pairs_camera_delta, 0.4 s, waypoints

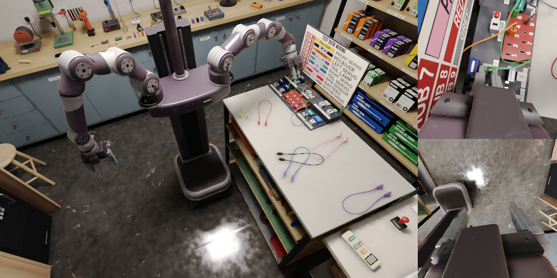R -497 125 1054, 8 62 78, -93 33 -17, 94. L 559 -396 1413, 34 90 28, -91 39 -13, 15. Base. Camera 978, -8 -63 -78

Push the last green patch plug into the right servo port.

R: position x=+1 y=-1 z=+0 rotation rx=+0.0 ry=-0.1 rz=+0.1 | L: position x=+1 y=+6 z=+7 rotation rx=+0.6 ry=-0.5 rz=+0.3 grip=-15 | base forward=+0 left=+0 turn_left=+0.0
